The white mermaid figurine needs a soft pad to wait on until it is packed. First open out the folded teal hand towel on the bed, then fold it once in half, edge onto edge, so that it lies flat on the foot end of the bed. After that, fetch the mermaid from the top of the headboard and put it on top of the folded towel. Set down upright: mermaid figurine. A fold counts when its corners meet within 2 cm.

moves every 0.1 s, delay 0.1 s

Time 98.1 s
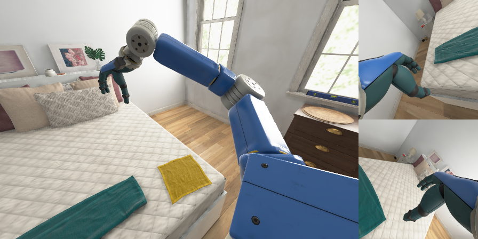C530 R444540359481598509412479542085t515496624i521596625m504596625e546535344 L360642197483598504595518475060t515491624i522416625m504416625e425571116 E460530

B500495500
B501496500
B500492500
B500486501
B500480501
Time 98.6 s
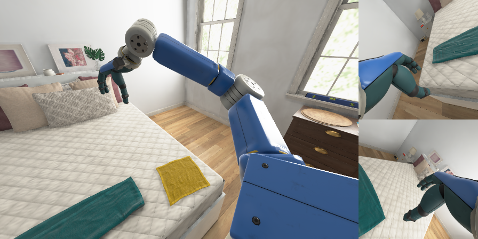C530 R444540359482598510411479541085t515496624i521596625m504596625e551535347 L362644198484599505595517475060t515491624i522416625m504416625e429571119 E460530

B500475500
B500471500
B500468501
B500464501
B500460501
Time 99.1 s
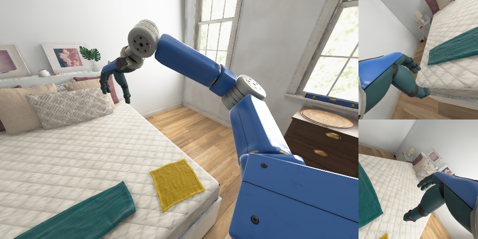C530 R445540360481598509412479542085t515496624i521596625m504596625e549536345 L362643198483599504595517475060t515491624i522416625m504416625e427571117 E460530

B500456501
B500452501
B500449500
B500445500
B500442501
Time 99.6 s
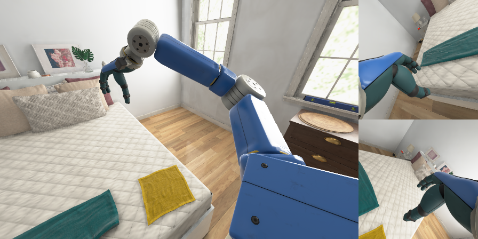C530 R445540360481598510411479542085t515496624i521596625m504596625e549536345 L362643198484599505595517475060t515491624i522416625m504416625e427571117 E460530

B500438502
B500436501
B500434501
B500432501
B500430501
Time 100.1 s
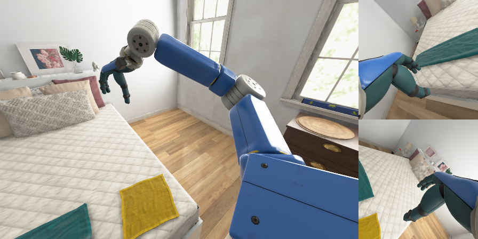C530 R445540359481598509411479542085t515496624i521596625m504596625e551536347 L362643198483599505595517475060t515491624i522416625m504416625e428571118 E460530

B500429501
B500427501
B500425501
B500424502
B500424502
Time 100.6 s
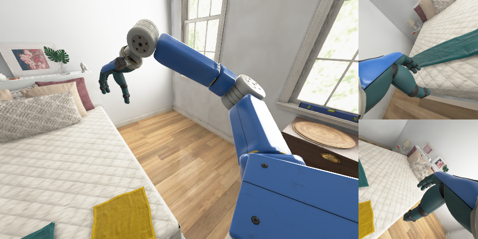C530 R445540359481598509411479542085t515496624i521596625m504596625e548535344 L362643198484599505595517475060t515491624i522416625m504416625e425571116 E460530

B500423501
B500424501
B500424501
B500425501
B500426501
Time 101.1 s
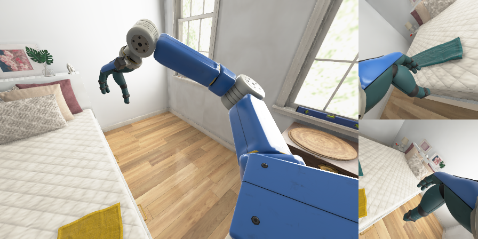C530 R445540359481598509411479542085t515496624i521596625m504596625e547535344 L361643198483599504595517475060t515491624i522416625m504416625e425571115 E460530

B500428502
B500429502
B500430501
B500434501
B501436501
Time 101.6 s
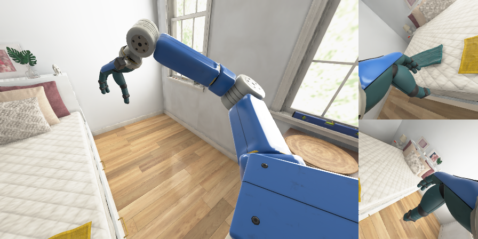C530 R444540359481598509411479542085t515496624i521596625m504596625e547535344 L361643198483599504595517475060t515491624i522416625m504416625e425571116 E460530

B501438501
B500440501
B500444501
B500447501
R500498498 B500451501
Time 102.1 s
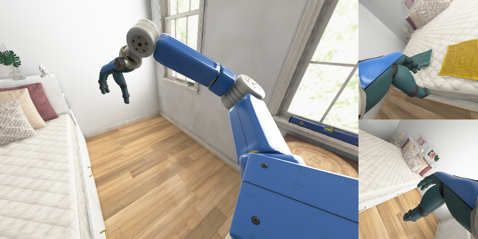C530 R444540359481598509412479542085t515496624i521596625m504596625e547535344 L361642198483598504595517475060t515491624i522416625m504416625e425571116 E460530

B500455501
B500458500
B500462500
B500467501
B500471501
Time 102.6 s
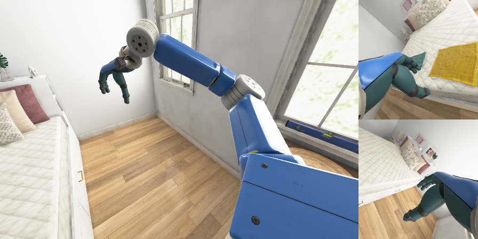C530 R444540359481598509412479542085t515496624i521596625m504596625e548535345 L361642197483598504595517475060t515491624i522416625m504416625e426571116 E460530

B500475500
B500479500
B500485500
B500489500
B500494500
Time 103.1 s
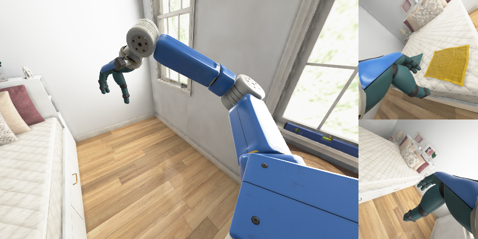C530 R444540359481598509412479542085t515496624i521596625m504596625e548535345 L361642197483598504595517475060t515491624i522416625m504416625e427571117 E460530

B502497500
B510495500
B522487501
B534480501
B544474500
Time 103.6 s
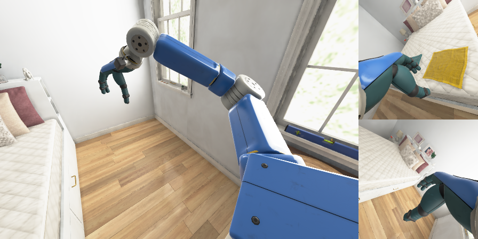C530 R444539360481598510411479541085t515496624i521596625m504596625e551536348 L361644199484598505595517475060t515491624i522416625m504416625e429571119 E460530

B549471500
B551470500
B548472500
B542477500
B533482501
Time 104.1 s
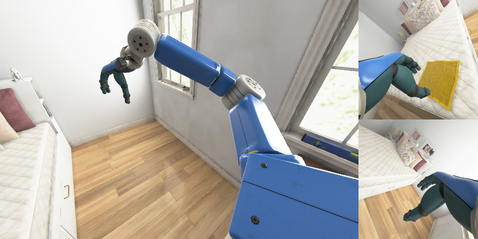C531 R445541359481598509412479542085t515496624i521596625m504596625e550535342 L361642197483599504595517474060t515491624i522416625m504416625e428571114 E460530

B520489500
B508496500
hold
hold
hold
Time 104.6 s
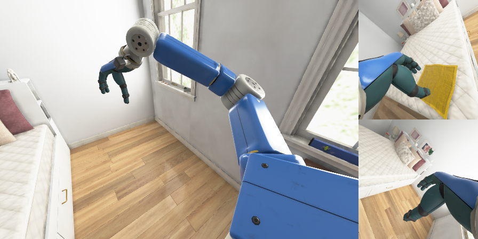C530 R444540359481598509411479542085t515496624i521596625m504596625e549535346 L361643197483599504595517475060t515491624i522416625m504416625e428571117 E460530

hold
hold
hold
hold
hold
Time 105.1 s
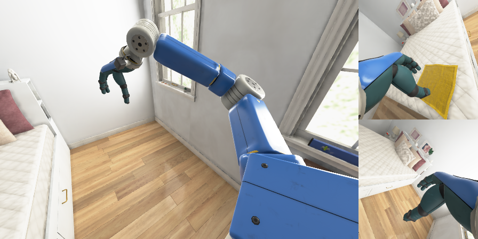C530 R445540359481598509411479542085t515496624i521596625m504596625e550535346 L361643198484599504595517474060t515491624i522416625m504416625e428571118 E460530

hold
hold
E509499
E532499
E564498
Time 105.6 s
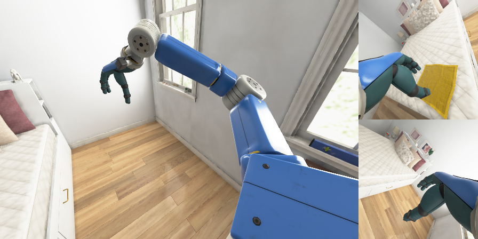C530 R447540360481598510412479543085t515496624i521596625m504596625e552535345 L361643200484599505595517473060t515491624i522416625m504416625e426571119 E461530

E598497
E624496
E639496
E641496
E629496
